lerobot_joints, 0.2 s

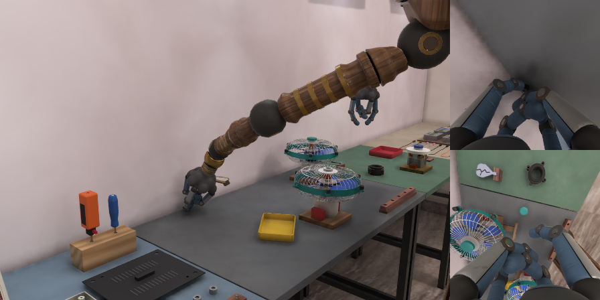R joints 80 92 -101 109 88 -79 -119, 580 -522 298, 1 0 -100, -84 54 -1, 0, tips 0 22 145, 25 0 179, 0 -24 105, -25 0 179. L joints 31 63 -101 56 43 -52 68, 911 296 20, 44 18 -88, -82 -33 -47, 0, tips 0 -20 146, 16 0 179, 0 24 109, -15 1 179. Torso joints 478. Base. Camera -298 1415 653, 65 -72 -24, -74 -67 0
{"right_j1.pos": 80.5, "right_j2.pos": 91.9, "right_j3.pos": -100.7, "right_j4.pos": 108.6, "right_j5.pos": 88.0, "right_j6.pos": -78.6, "right_j7.pos": -119.3, "right_grip.pos": 0, "right_thumb_x.pos": 0.0, "right_thumb_y.pos": 21.9, "right_thumb_z.pos": 145.1, "right_index_x.pos": 25.1, "right_index_y.pos": -0.3, "right_index_z.pos": 178.7, "right_middle_x.pos": 0.0, "right_middle_y.pos": -23.8, "right_middle_z.pos": 105.2, "right_ring_x.pos": -25.4, "right_ring_y.pos": 0.1, "right_ring_z.pos": 179.0, "left_j1.pos": 30.8, "left_j2.pos": 62.9, "left_j3.pos": -100.5, "left_j4.pos": 55.6, "left_j5.pos": 43.4, "left_j6.pos": -52.3, "left_j7.pos": 67.8, "left_grip.pos": 0, "left_thumb_x.pos": 0.0, "left_thumb_y.pos": -20.2, "left_thumb_z.pos": 146.5, "left_index_x.pos": 15.8, "left_index_y.pos": 0.4, "left_index_z.pos": 178.8, "left_middle_x.pos": -0.2, "left_middle_y.pos": 23.6, "left_middle_z.pos": 109.1, "left_ring_x.pos": -14.7, "left_ring_y.pos": 0.6, "left_ring_z.pos": 178.6, "t1.pos": 477.5, "forward.pos": 0.0, "left.pos": 0.0, "turn_left.pos": 0.0}

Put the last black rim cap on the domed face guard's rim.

{"right_j1.pos": 80.5, "right_j2.pos": 91.9, "right_j3.pos": -100.8, "right_j4.pos": 108.6, "right_j5.pos": 88.0, "right_j6.pos": -78.6, "right_j7.pos": -119.2, "right_grip.pos": 0, "right_thumb_x.pos": 0.0, "right_thumb_y.pos": 30.6, "right_thumb_z.pos": 132.6, "right_index_x.pos": 25.2, "right_index_y.pos": -0.4, "right_index_z.pos": 178.7, "right_middle_x.pos": 0.0, "right_middle_y.pos": -25.2, "right_middle_z.pos": 111.1, "right_ring_x.pos": -25.3, "right_ring_y.pos": 0.1, "right_ring_z.pos": 179.0, "left_j1.pos": 31.0, "left_j2.pos": 63.2, "left_j3.pos": -100.4, "left_j4.pos": 56.2, "left_j5.pos": 43.4, "left_j6.pos": -52.7, "left_j7.pos": 67.8, "left_grip.pos": 0, "left_thumb_x.pos": 0.0, "left_thumb_y.pos": -30.3, "left_thumb_z.pos": 131.6, "left_index_x.pos": 9.3, "left_index_y.pos": 0.3, "left_index_z.pos": 175.5, "left_middle_x.pos": -0.2, "left_middle_y.pos": 25.8, "left_middle_z.pos": 113.2, "left_ring_x.pos": -6.5, "left_ring_y.pos": 0.9, "left_ring_z.pos": 174.4, "t1.pos": 477.6, "forward.pos": 0.0, "left.pos": 0.0, "turn_left.pos": 0.0}
